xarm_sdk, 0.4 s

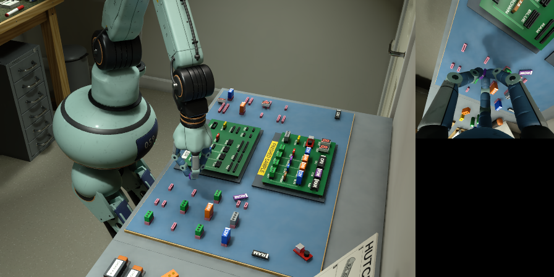R 320 -269 947, -2 0 -100, 100 1 -2, 4, tips 0 -12 147, 7 6 146, -7 6 146. Base. Camera 677 -1129 1684, -29 78 -56, 94 35 1
arm.set_servo_cartesian([319.7, -268.6, 946.8, -178.7, 0.0, 90.7])
arm.set_gripper_position(21)
arm.move_thumb(0.0, -11.5, 147.2)
arm.move_index(7.0, 5.6, 145.9)
arm.move_middle(-6.7, 5.6, 145.7)
base.move(0.0, 0.0, 0.0)

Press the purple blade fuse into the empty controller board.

arm.set_servo_cartesian([314.9, -174.2, 946.6, -178.4, -0.3, 90.7])
arm.set_gripper_position(0)
arm.move_thumb(0.0, -5.7, 143.9)
arm.move_index(3.9, 1.6, 143.8)
arm.move_middle(-3.7, 1.7, 143.7)
base.move(0.0, 0.1, 0.0)
